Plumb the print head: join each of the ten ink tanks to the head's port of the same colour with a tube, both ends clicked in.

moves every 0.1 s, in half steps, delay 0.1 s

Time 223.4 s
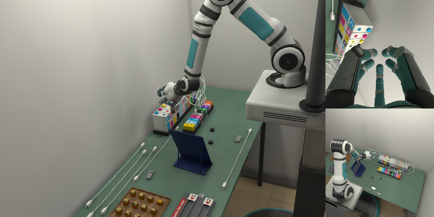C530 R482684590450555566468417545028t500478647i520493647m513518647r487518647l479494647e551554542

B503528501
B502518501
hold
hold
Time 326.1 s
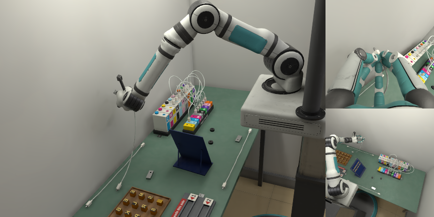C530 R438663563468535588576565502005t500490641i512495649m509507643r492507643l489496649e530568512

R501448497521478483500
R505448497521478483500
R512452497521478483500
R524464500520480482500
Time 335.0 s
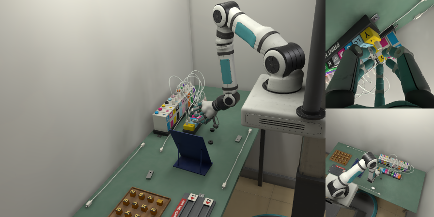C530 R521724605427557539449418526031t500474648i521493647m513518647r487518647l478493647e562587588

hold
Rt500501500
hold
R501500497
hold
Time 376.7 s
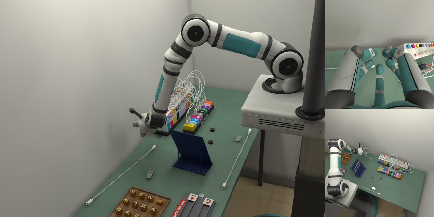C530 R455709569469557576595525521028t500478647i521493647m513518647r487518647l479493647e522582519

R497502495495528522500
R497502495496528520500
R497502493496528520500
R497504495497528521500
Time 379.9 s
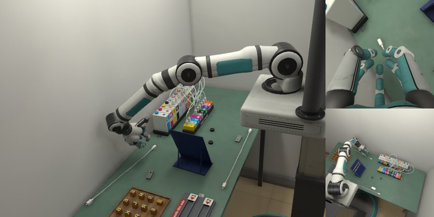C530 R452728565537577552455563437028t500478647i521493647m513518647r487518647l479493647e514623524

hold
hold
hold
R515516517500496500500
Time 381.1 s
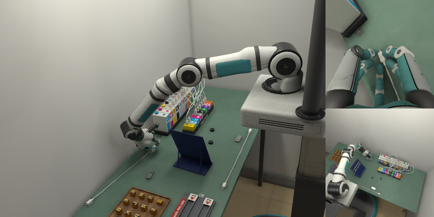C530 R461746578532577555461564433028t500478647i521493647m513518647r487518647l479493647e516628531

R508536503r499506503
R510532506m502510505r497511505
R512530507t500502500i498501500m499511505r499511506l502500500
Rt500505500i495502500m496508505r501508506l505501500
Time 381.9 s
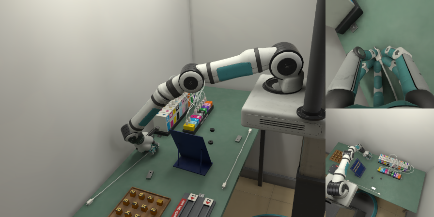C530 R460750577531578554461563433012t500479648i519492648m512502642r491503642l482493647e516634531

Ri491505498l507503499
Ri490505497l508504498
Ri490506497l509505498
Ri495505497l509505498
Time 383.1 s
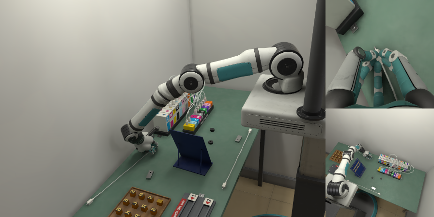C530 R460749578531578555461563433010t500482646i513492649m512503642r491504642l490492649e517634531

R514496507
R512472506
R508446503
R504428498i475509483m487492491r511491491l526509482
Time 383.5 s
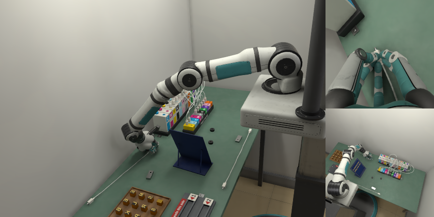C530 R462747579532577555461563433008t500489643i513495649m511506644r491507643l489495649e516629531

R504432498
R503460501
R503488501
hold
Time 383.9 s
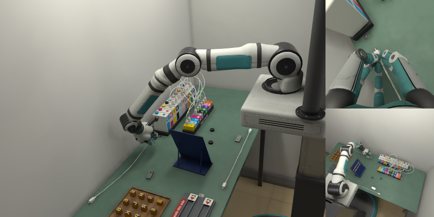C530 R462735578532577555461563433007t500490642i512495649m511506644r491507643l489496649e515616531

hold
hold
hold
R504466500500498500500
R504434498502494499500
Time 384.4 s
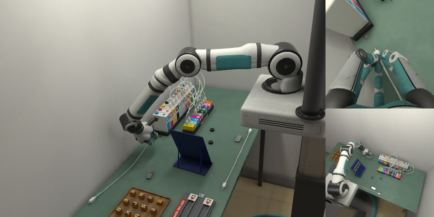C530 R462735578532577555461564433007t500490642i512495649m511506644r491507643l489496649e515616531

R501408497503488496500
R503398496505480491500
R503392496506476490500
R505394496507474492500
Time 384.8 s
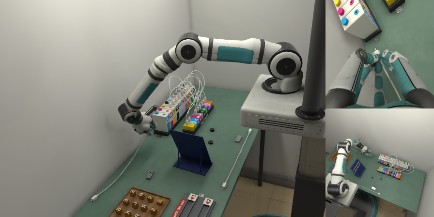C530 R462716578529575559470566431007t500490642i512495649m511506644r491507643l489496649e517599529

R504392494509472491500
R505392491509472491500
R504394489509472491500
R503394488510472493500
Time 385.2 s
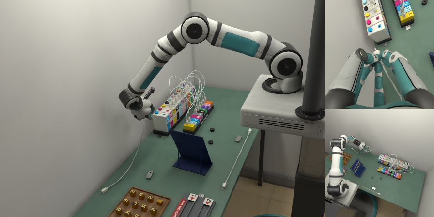C530 R462693576519569569489572431007t500491642i512495649m511506644r491507643l489496649e524579525

R505394487510472493500
R508394489510472493500
R509394491513472494500
R511394490514474493500
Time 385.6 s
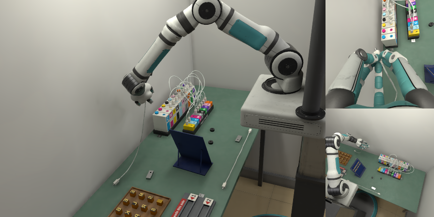C530 R462669574506563577508577436007t500491642i512495649m511506644r491507643l489496649e535562520

R512394492515474495500
R514394493515474495500
R518394496515474495500
R518394496516474497500
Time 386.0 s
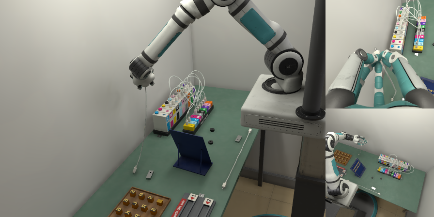C530 R463645572492554584524583449007t500491642i512495649m511506644r491507643l489496649e549548517

R518394496519476498500
R521394497519476498500
R522396500521478497500
R525396506521480499500
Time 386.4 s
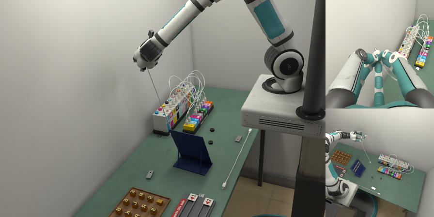C530 R467621571476543587534588466007t500491642i512496649m511506644r491507643l489496649e567538516

R532400516523484498500
R542406527522488496500
R551418542523492493500
R558432557526496490500
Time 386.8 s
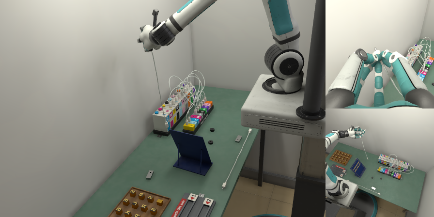C530 R473599574465529589540591486007t500491642i512496649m511506644r491507643l489496649e584532516

R563450567526500485500
R567466575525504482500
R568480578523508478500
R567490581521508474500
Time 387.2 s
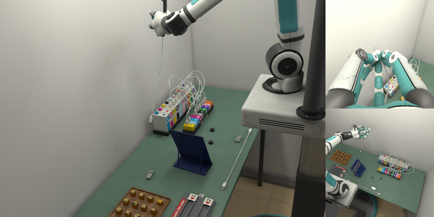C530 R486587588467515593550586504007t500491642i512496649m511506644r491507643l489496649e596531517

R566496582520510473500
R566496582520510473500
R565496580519510471500
R566496577518512472500
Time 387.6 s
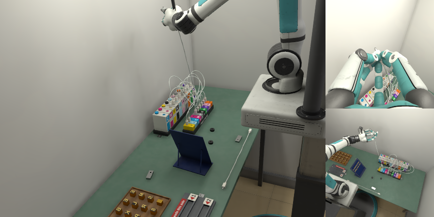C530 R501585606475506597567573513007t500491642i512496649m511506644r491507643l489496649e599530517

R566496577516512473500
R564494578515512471500
R564496578515514471500
R564496578515514471500
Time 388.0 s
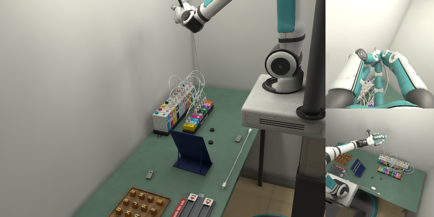C530 R515584624484498599583554514007t500491642i512496649m511506644r491507643l489496649e599530518

R564496578512514470500
R564494578512514470500
R564494578511512468500
R566496577510512469500
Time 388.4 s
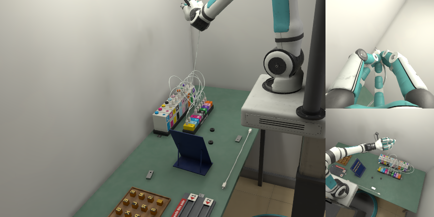C530 R529583641493491599594532510006t500491642i512496649m511506644r491507643l489496649e595531523

R566496577510514469500
R564494578510514469500
R565494580508512470500
R567496581507512468500
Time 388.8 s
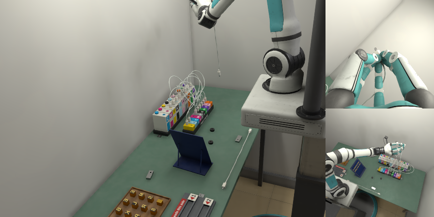C530 R543582659500484599600507502006t500491642i512496649m511506644r491507643l489496649e592532531

R569496580509512467500
R567496581507510468500
R566504579505510469500
R566514577504510467500
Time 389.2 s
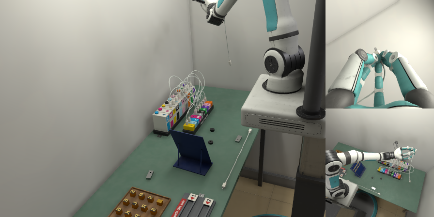C530 R558581678503478598598482493006t500491642i512496649m511506644r491507643l489496649e591535542

R558534570502508466500
R548552559497504466500
R531570538493500466500
R515582517489498468500
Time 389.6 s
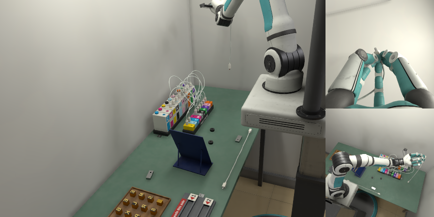C530 R570589694503477597590457487006t500491642i512496649m511506644r491507643l489496649e591541556

R499588498487494468500
R490588489485492469500
R486586485485490469500
R484586481488488470500
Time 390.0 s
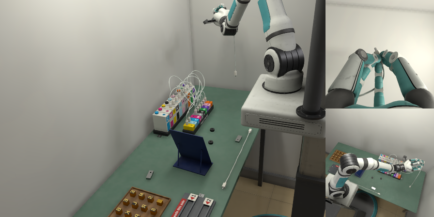C530 R571606696495485599578438494006t500491642i512496649m511506644r491507643l489496649e591545564

R483588479488486470500
R483588479488484470500
R484592476488484470500
R482592471488484470500
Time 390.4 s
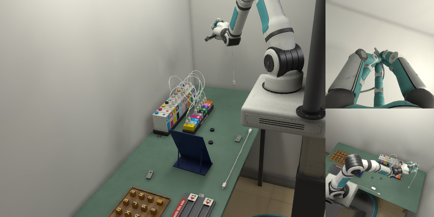C530 R566629692482499598559420510006t500491642i512496649m511506644r491507643l489496649e591549569

R479588466487482473500
R478586459487480473500
R479584450490480474500
R478582444490478474500
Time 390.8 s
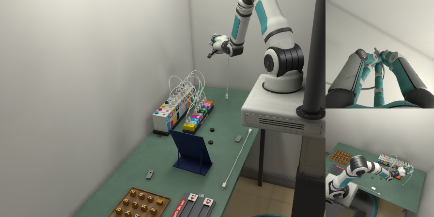C530 R561650685470513595538411524006t500491642i512496649m511506644r491507643l489496649e590554575

R476578436488476475500
R476572432489476477500
R475568425490476478500
R474564422491474480500
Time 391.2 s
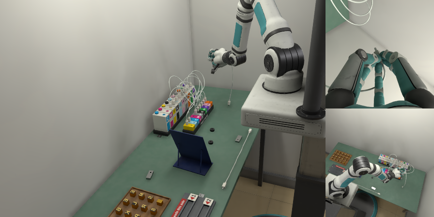C530 R555669671458527587515408536006t500491642i512496649m511506644r491507643l489496649e590557578

R475560419491474480500
R477560418491474480500
R475560419491472482500
R476564423492472484500
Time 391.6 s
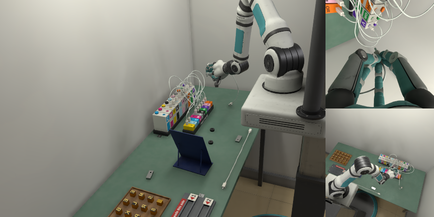C530 R549683653448541575492410543006t500491642i512496649m511506644r491507643l489496649e588560580

R477568424491472486500
R477570429491472486500
R480576434492472488500
R481582442493474490500
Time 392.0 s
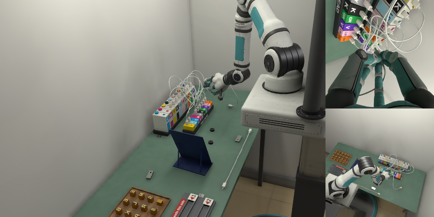C530 R544699636438551560473415545006t500491642i512496649m511506644r491507643l489496649e586566585

R476588458496474491500
R471584472498474492500
R483552484500484496500
hold
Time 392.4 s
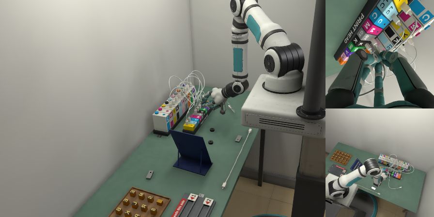C530 R538718626432558545458419541006t500491642i512496649m511506644r491507643l489496649e582581593

hold
R502496499
hold
hold
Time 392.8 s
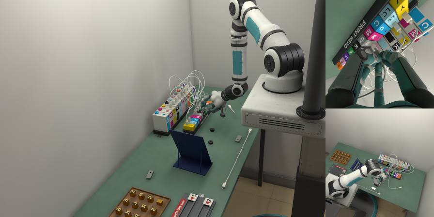C530 R537721625431558543457419539006t500491642i512496649m511506644r491507643l489496649e581582594

R499498498
hold
hold
hold
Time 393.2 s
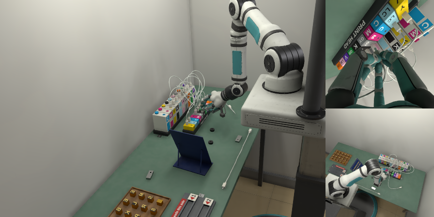C530 R537721625431558544457419540006t500491642i512496649m511506644r491507643l489496649e581583594

R469520508506488499500
R439538520513476498500
R438532523509482500500
R454514520
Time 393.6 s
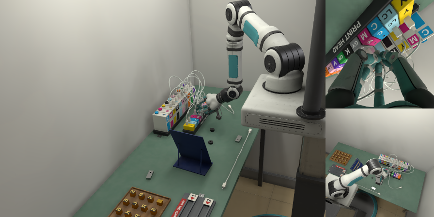C530 R528726628427556539453417530006t500491642i512496649m511506644r491507643l489496649e578588595

R476504509
hold
hold
hold
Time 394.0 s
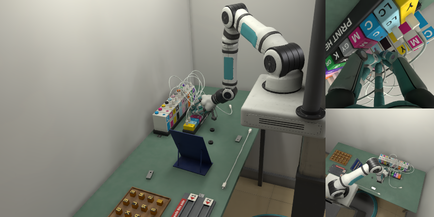C530 R523727630426556539453417529006t500492642i512496649m511506644r491507643l489496649e574591595

hold
hold
hold
R504498498
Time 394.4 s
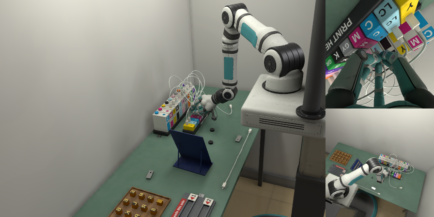C530 R523727631426556539453417529006t500492642i512496649m511506644r491507643l489496649e574591595

hold
hold
hold
hold
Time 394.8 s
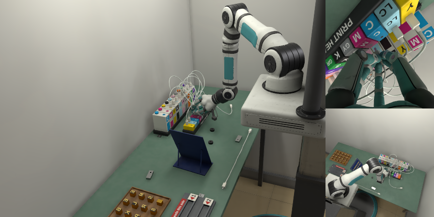C530 R523727631426556539453417529006t500492642i512496649m511506644r491507643l489496649e574591595

hold
hold
hold
hold
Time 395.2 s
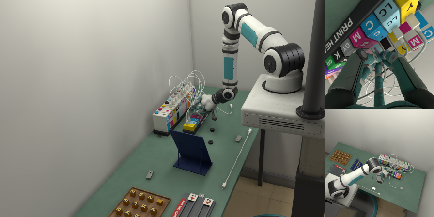C530 R523727631426556539453417529006t500492642i512496649m511506644r491507643l489496649e574591595

hold
hold
hold
R504504498503500501500
